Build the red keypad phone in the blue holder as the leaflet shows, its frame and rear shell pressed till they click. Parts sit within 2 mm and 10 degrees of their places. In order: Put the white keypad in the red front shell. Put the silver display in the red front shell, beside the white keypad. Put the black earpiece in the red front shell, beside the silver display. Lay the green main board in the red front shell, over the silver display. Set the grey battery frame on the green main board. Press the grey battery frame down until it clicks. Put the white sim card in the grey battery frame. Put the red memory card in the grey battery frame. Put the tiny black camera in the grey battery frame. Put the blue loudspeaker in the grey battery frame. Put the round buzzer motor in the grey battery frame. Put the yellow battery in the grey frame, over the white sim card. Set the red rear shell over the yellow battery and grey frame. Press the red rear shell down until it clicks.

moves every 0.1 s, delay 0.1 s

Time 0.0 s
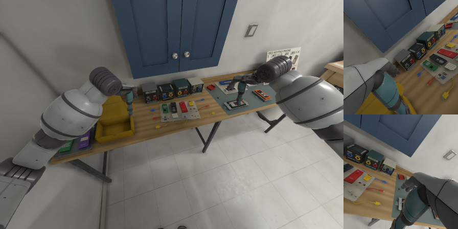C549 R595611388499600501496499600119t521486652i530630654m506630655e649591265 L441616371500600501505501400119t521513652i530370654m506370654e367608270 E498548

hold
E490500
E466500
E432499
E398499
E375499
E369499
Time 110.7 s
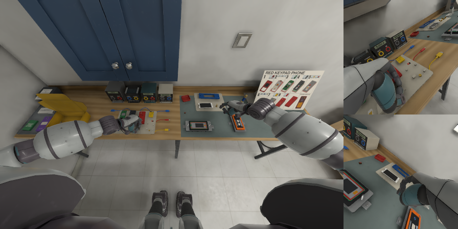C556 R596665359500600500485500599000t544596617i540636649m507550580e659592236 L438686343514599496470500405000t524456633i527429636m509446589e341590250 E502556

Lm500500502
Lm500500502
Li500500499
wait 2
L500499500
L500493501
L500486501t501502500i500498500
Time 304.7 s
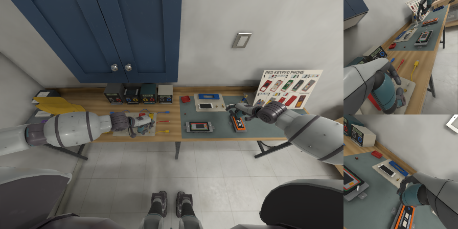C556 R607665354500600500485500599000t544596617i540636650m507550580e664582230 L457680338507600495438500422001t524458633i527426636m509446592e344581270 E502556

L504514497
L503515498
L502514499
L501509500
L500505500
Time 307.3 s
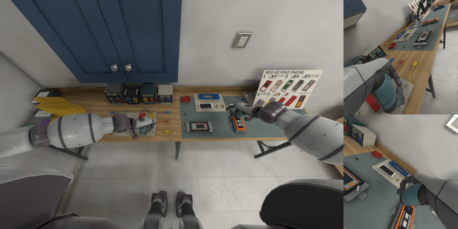C556 R607665354500600500485500599000t544596617i540636650m507550580e664582230 L460680337507600495439500421000t524455633i527431636m509446588e345584270 E502556

L544479513499509500500
L550486514499514500500
L549488515500517500500
L547489514500518500500
L546490513500518500500e533495546
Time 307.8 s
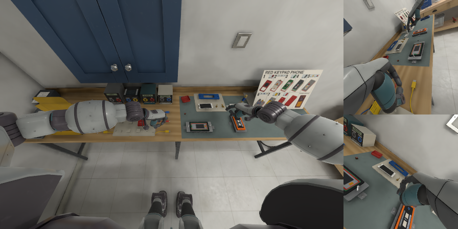C556 R607665354500600500485500599000t544596617i540636650m507550580e664582230 L482671343505600494423500436000t524455633i527431636m509446588e354585286 E502556

L545489513500517500500
L543490513500514499500
L537491511500510499500
L529493508500506500500
L521494506500503500500
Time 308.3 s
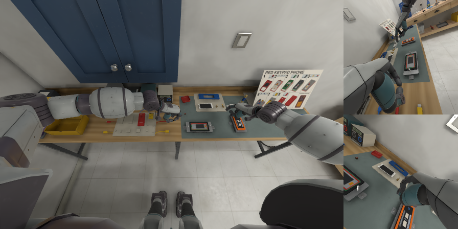C556 R607665354500600500485500599000t544596617i540636650m507550580e664582230 L502666349504600492410500456000t524455633i527431636m509446588e371583306 E502556

L514497503
L506499502
hold
hold
L500500500
B500499500
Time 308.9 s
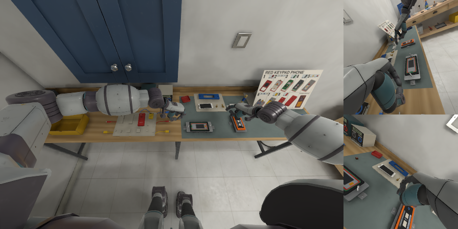C556 R607665354500600500485500599000t544596617i540636650m507550580e664582230 L508665351504600492409500458000t524455633i527431636m509446588e376584310 E502556

B501497499
B502495498
B502492498
B503489497
B503487496
B504485495
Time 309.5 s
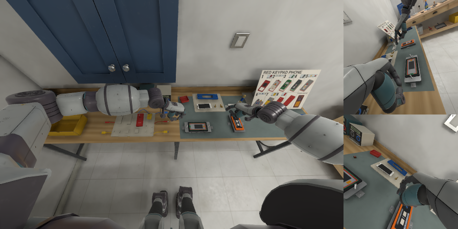C556 R607665354500600500485500599000t544596617i540636650m507550580e664582230 L508665351504600492409500458000t524455633i527431636m509446588e377584310 E502556

B505483495
B505480495
B506478494
B506476493
B507475492
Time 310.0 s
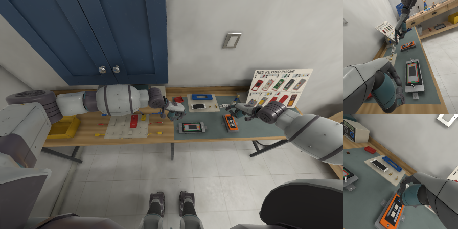C556 R607665354500600500485500599000t544596617i540636650m507550580e664582230 L508665351504600492409500458000t524455633i527431636m509446588e377584310 E502556

B507473492
B508471492
B509468491
B509467491
B509465490
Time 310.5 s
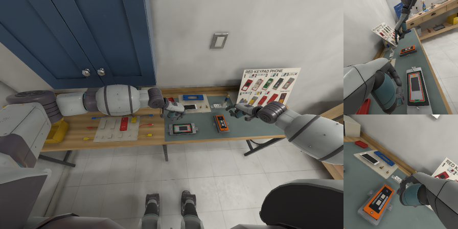C556 R607665354500600500485500599000t544596617i540636650m507550580e664582230 L508665351504600492409500458000t524455633i527431636m509446588e377584311 E502556

B509464490
B510463489
B510462489
B510461488
B511459488
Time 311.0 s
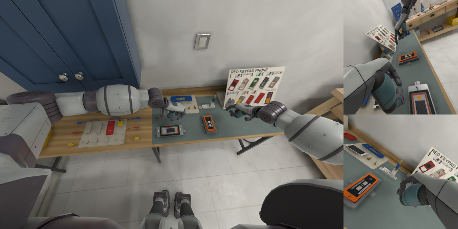C556 R607665354500600500485500599000t544596617i540636650m507550580e664582230 L508665351504600492409500458000t524455633i527431636m509446588e376584311 E502556

B511458488
B511458488
B511458488
B512457488
B512456488
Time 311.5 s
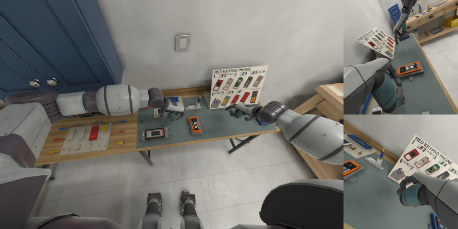C556 R607665354500600500485500599000t544596617i540636650m507550580e664582230 L508665351504600492409500458000t524455633i527431636m509446588e376584310 E502556

B511456487
B511456487
B511457487
B512457488
B511457488
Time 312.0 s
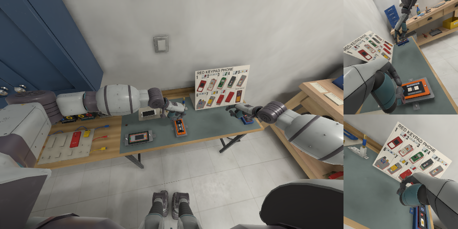C556 R607665354500600500485500599000t544596617i540636650m507550580e664582230 L508665351503600492409500458000t524455633i527431636m509446588e376584310 E502556

B511457488
B511458488
B511459488
B511460488
B510461488
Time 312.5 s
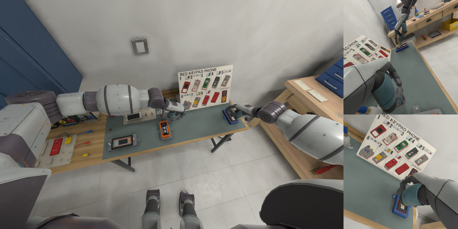C556 R607665354500600500485500599000t544596617i540636650m507550580e664582230 L507665351503600492409500458000t524455633i527431636m509446588e376584310 E502556

B510462489
B510463490
B510465490
B509466490
B508468490
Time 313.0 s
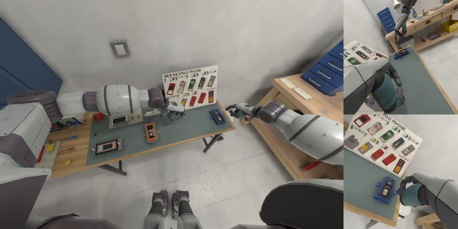C556 R607665354500600500485500599000t544596617i540636650m507550580e664582230 L508665351503600492409500458000t524455633i527431636m509446588e376584310 E502556

B508469491
B508471492
B507473493
B507475493
B506477493
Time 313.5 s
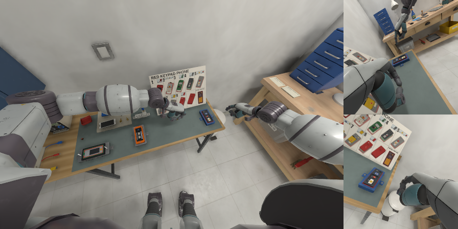C556 R606665354500600500485500599000t544596617i540636650m507550580e664582230 L507665351503600492409500458000t524455633i527431636m509446588e376584310 E502556

B506479494
B505481495
B504483495
B504486495
B503488496
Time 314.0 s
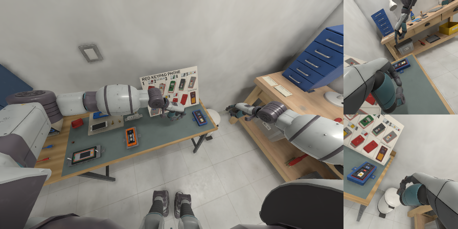C556 R607665354500600500485500599000t544596617i540636650m507550580e664582230 L508665351503600492409500458000t524455633i527431636m509446588e376584310 E502556

B503491498
B502493498
B501495499
hold
hold
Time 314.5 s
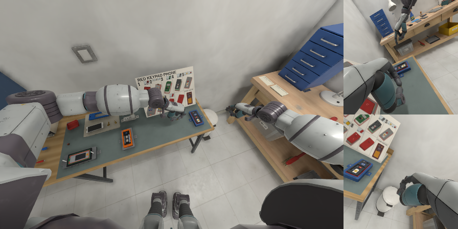C556 R607665354500600500485500599000t544596617i540636650m507550580e664582230 L508665351504600492409500458000t524455633i527431636m509446588e376584310 E502556

hold
hold
hold
hold
hold
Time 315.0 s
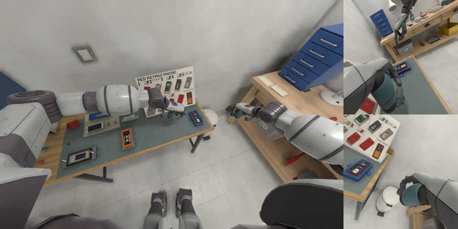C556 R607665354500600500485500599000t544596617i540636650m507550580e664582230 L508665351504600492409500458000t524455633i527431636m509446588e376584310 E502556

hold
hold
L505501504
L512503509
L522506515
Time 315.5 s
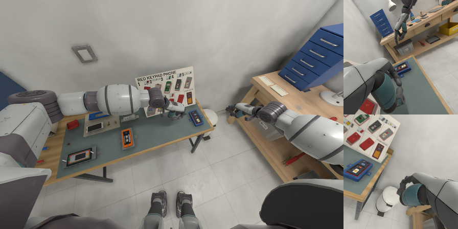C556 R607665354500600500485500599000t544596617i540636650m507550580e664582230 L509665352504600492409500458000t524455633i527431636m509446588e377584311 E502556

L528508521
L536510526
L541510531
L543511532501499500500e547507522
L543511532
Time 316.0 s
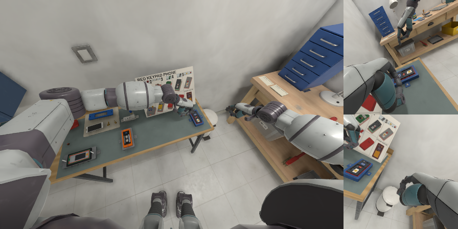C556 R607665354500600500485500599000t544596617i540636650m507550580e664582230 L525670364504600491409499458000t524455633i527431636m509446588e393589319 E502556

L539511529
L535511525
L526513519
L518516513
L509516508
